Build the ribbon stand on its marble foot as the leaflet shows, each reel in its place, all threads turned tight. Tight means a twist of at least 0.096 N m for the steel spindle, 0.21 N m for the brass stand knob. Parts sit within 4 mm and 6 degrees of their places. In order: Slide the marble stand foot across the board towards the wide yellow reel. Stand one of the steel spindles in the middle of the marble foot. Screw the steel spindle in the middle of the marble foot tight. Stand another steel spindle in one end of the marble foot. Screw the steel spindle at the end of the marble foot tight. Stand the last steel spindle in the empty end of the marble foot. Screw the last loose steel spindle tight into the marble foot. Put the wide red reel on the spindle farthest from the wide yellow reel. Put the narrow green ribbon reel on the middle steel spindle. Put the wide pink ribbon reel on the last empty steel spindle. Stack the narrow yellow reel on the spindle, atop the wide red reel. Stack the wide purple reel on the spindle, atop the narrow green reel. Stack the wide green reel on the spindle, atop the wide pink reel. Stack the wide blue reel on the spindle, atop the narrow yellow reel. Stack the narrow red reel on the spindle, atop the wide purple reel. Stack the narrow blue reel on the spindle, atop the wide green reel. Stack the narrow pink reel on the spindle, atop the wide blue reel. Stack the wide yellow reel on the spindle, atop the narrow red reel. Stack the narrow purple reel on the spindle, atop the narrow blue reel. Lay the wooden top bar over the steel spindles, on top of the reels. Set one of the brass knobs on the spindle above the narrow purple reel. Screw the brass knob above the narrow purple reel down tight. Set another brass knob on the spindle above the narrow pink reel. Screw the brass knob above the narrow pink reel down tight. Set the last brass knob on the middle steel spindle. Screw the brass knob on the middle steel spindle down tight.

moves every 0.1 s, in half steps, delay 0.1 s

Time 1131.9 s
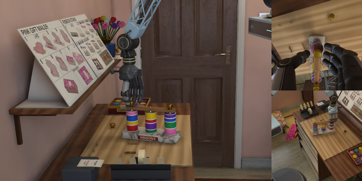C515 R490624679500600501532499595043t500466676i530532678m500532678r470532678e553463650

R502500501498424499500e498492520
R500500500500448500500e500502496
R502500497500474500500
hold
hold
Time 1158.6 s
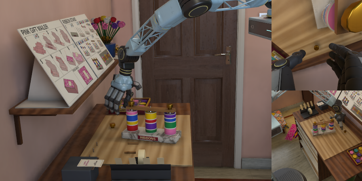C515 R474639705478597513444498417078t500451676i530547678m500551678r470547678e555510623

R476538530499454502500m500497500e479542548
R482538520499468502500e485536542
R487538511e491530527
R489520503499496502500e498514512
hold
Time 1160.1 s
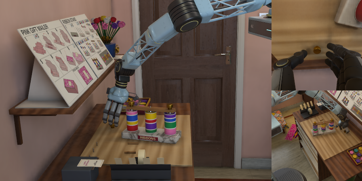C515 R465658711474596503476497403059t500458676i530539678m500540678r470539678e549525639

R496514500t500512500i500488500m500488500r500488500
R498508499t500512500i500489500m500489500r500489500
Rt500503499i500498499m500498499r500499499
Rt500510497i500495498m500495498r500495498
Rt500515494i500492497m500492497r500492497
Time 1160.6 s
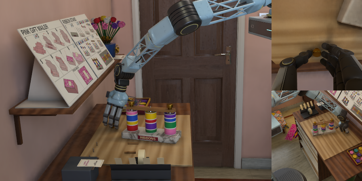C515 R464661711474596504476497403028t500473676i530523678m500525678r470524678e549528641

Rt500521492i500488497m500488497r500488497
Rt500517494m500487497
Rm500483495
Rt500511497i500497500m500480494r500497500
R500496500t500508497i500499500m500482495r500499500
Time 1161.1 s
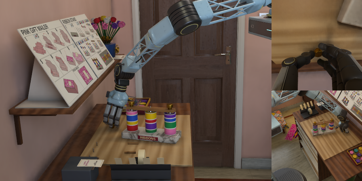C515 R464661711474596504476497403022t500482673i530512675m500528679r470513675e549528641

R502482501t500507498i500501501m500484496r500501501
R504462500t500505498i500502501m500486496r500502501
R520440498t500503499i500503501r500503501e506454469
R538424494t500502499i500503501m500488496r500503501e508442458
R558412492t500502500i500503501m500488497r500503501e515426449
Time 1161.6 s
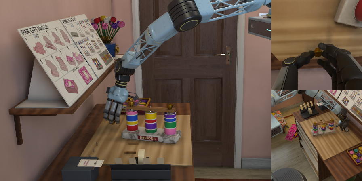C515 R466654711473596503476497403023t500480674i530513676m500527679r470513675e549523637

R570404490t500504499m500487496
R573400489r500501501
R579408483m500489497
R577414466501502498500e540426433
R577428445501504498500e551430428
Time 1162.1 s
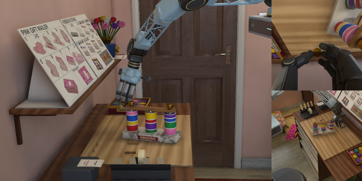C515 R484630708473596503476497403023t500478675i530516676m500525679r470516677e555500623

R575450421499506497500e559442421
R570468406499506497500t500505499e566452418
R563484398499508497500e571462416
R559494398501508498500m500490497e572468422
R550496409501508498500t500505498e567472435
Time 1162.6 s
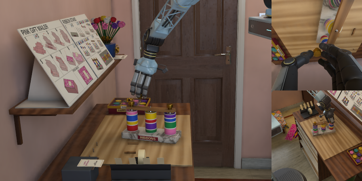C515 R503618688473596505471497404023t500477676i530516676m500524679r470516677e571486603

R540498426m500492497r500501500e553482452
R525508452499504497500t500504499i500501501m500492498e535492467
R515516474
R505514491m500491497
R501504498t500505498
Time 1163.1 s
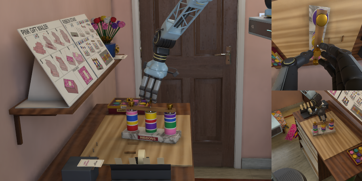C515 R512619671474596506467497406024t500477676i530517677m500524679r470517677e584483591

hold
hold
R500504500
R501510498499500502500
R503512499t500506499r500499500
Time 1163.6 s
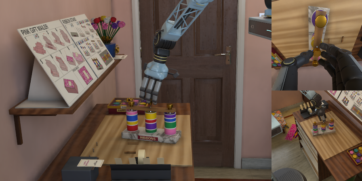C515 R512620671474596506467497406023t500477676i530517677m500523678r470517677e583483591

R502510501
R500510500
R500510500m500492498
Rt500505498r500501500
Rt500504498m500493498
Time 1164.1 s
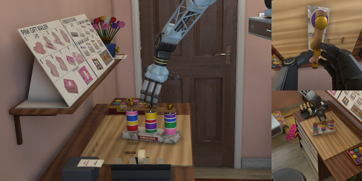C515 R513623671474596506467497406023t500477676i530517677m500523678r470516677e583485591

Rt500503499i500501500
hold
Rm500494499
Rt500501500i500499500m500498500
Rt500500499i500499500m500501500
Rt500499500i500501500r500501500
Rt500499500m500501500
Rt500499500i500502500m500501500r500502500
Rt500497500i500504500m500503500r500504500
Rt500492500i500509501m500506500r500509501
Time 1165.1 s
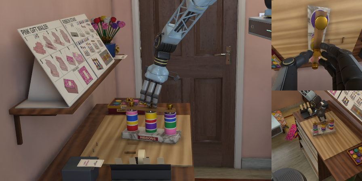C515 R513623671474596506467497406027t500475676i530518677m500525679r470518677e583486591

Rt500490500i500512501m500508500r500512501
Rt500493500m500505500
Rt500497500i500506500r500506500
Rm500500499
hold
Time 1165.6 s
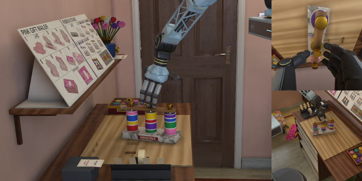C515 R513623671474596506467497406043t500466676i530530678m500532679r470531678e583486591

R498500499500496493500i500501500
R498500499497492485500
R496502500495486476500e472494528
R495502497495476469500
R497500498496460470500
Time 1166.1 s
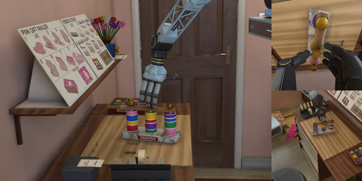C515 R513623670483598503472498404043t500466676i530532678m500532678r470532678e579484594

R497500498498448476500
R498500499501442487500
R501500498501438494500
R501500498501430498500e500498500
R500500500500422500500
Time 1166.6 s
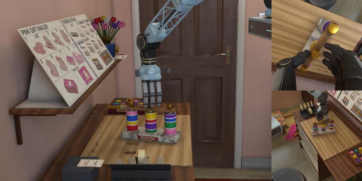C515 R512624670500600500518500402043t500466676i530532678m500532678r470532678e574486600

R500500500500418500500
R502500501500418500500e497494505
R501498503500418500500
R500498500500416500500
R500500500499416502500e496494507
